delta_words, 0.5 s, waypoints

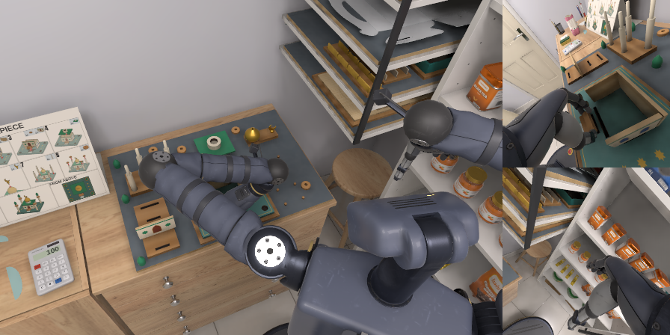R 368 633 512, 0 100 0, 79 0 62, 96, tips 15 -12 123, 21 106 124, 4 106 125, -13 107 122, -28 104 102. L -30 1014 632, -6 98 17, 92 -1 39, 36, tips 15 -22 124, 24 -69 125, 5 -75 125, -10 -43 56, -22 -41 51. Base. Camera 1077, 2 79 61, 100 -2 0

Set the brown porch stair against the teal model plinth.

R right 0 L down 7 away 3 cw 1 close 15t499490498i500500500m500508498r500500500l500500500 B500500500
